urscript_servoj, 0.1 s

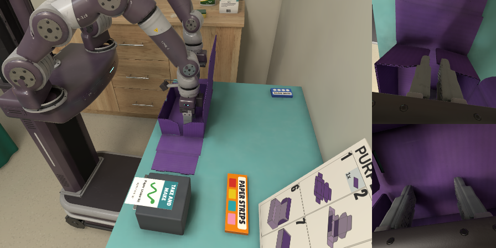R joints -19 45 12 90 0 33 18, 478 -45 15, 0 0 -100, -2 100 0, 60. L joints -8 33 11 101 9 35 -89, 460 116 76, 0 -9 -100, 100 2 0, 16. Torso joints 601. Base. Camera 630 -709 599, -19 73 -66, 98 21 -4
servoj([-0.3305, 0.7834, 0.2115, 1.5623, -0.0002, 0.5836, 0.3102]) # right
rq_move(92) # right
servoj([-0.1313, 0.5722, 0.1846, 1.7713, 0.1582, 0.6069, -1.5454]) # left
rq_move(212) # left
set_torso([0.601])
set_base([0.000, 0.000, 0.0000])

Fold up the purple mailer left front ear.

servoj([-0.3279, 0.7831, 0.2138, 1.5644, 0.0017, 0.5840, 0.3057]) # right
rq_move(91) # right
servoj([-0.1315, 0.5835, 0.1881, 1.7665, 0.1580, 0.6024, -1.5452]) # left
rq_move(209) # left
set_torso([0.600])
set_base([0.000, 0.000, -0.0001])
